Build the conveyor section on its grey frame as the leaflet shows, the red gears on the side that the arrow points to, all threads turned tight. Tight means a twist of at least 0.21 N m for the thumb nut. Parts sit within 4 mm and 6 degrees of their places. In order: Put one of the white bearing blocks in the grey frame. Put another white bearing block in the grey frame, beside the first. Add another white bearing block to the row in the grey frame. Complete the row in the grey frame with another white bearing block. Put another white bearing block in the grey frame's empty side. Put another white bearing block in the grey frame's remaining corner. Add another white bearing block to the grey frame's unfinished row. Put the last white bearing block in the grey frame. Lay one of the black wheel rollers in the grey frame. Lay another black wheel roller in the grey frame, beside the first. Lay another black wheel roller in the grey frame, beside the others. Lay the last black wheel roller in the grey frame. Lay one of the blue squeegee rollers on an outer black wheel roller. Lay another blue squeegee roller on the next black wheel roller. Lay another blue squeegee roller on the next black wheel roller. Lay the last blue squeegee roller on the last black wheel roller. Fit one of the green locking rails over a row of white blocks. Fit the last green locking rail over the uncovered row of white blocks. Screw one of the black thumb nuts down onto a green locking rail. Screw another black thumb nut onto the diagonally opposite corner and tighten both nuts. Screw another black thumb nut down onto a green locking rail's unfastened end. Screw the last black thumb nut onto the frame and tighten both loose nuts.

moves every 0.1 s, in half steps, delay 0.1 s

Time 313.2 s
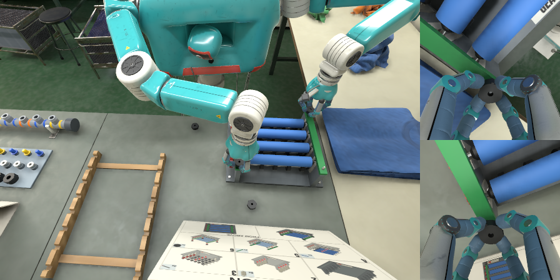C556 R516635323500600501518501402019t500485622i518500623m500518622r482500623e453585358 L581634372500600501403499523019t500517622i518500623m500484623r481500623e637557410

R500496498498620500500 L498496500498612500500t500483490i474500485m500525485r527500485
R498496498498618500500 L498496502498612500500t500480488i471500482m500527482r530500482
R498496500498620500500 L498494502498612500500t500478486i469500479m500529479r532500479
R498496500500620500500e500506500 L498494504498612500500t500477485i468500477m500530478r533500478e500494498
R496496499500620500500 L498496504498614498500r531500479
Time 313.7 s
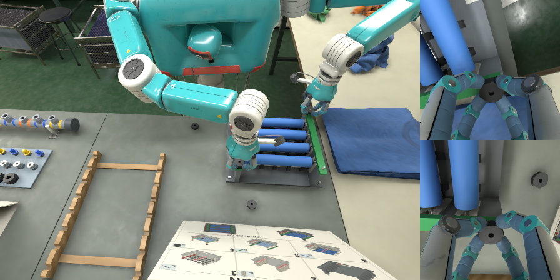C556 R517635323500600500419500441019t500485621i518500623m500519623r483500622e454587359 L581634372500600500471500596019t500518623i518500623m500486622r483500623e637557410

R496496499498618500500 L497494506498614498500
R496496501498610500500 L499494506498612500500
R496496501500570500500t500519489i468501477m501468477r531501478 L501496506498602500500
R496496501500526502500i467501477r531501478 L506496501498582498500i476501484m500534476r535501477
Ri467502477m501468477r531502478 L510496497498548498500t500480487i476500483m500529478r538500475
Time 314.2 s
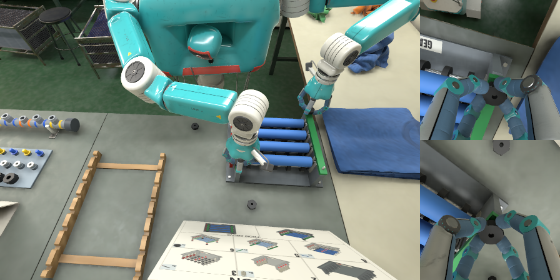C556 R517635323501600500403501523019t500485622i518500623m500518623r483500622e455589360 L580634373499600500562501578015t500515621i510500619m500486622r477500624e637557410

Ri467502477m501468477r531502478
Ri467502477m501468477r531502478
Ri467502477m501468477r531502478
Rt500515492i474502484m501474484r525502485 L509494491t500485492i482500488m500524485r532500483
R496496501502494500500t500505498i490501496m500490496r509501496 Lt500495498i493500497m500509496r512500496
R496496501502490500500t500499500i501500500m500501500r499500500 L509492491t500501500i501500500m500499500r499500500
